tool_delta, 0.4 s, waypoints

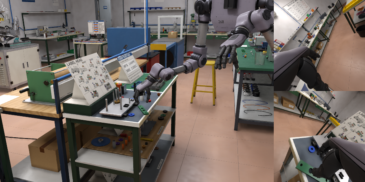R 25 545 1514, -3 100 0, -97 -2 -23, 42, tips 15 18 124, 23 75 125, 5 75 125, -11 40 66, -27 38 59. L 381 228 1052, -1 98 -21, 85 12 51, 96, tips 15 12 123, 26 -105 124, 5 -106 125, -16 -106 122, -40 -102 103. Base. Camera 1424, -1 30 95, 100 2 0

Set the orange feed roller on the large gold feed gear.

R349542441500500507501t499500500i500499500r500500500l500500500 L500500500
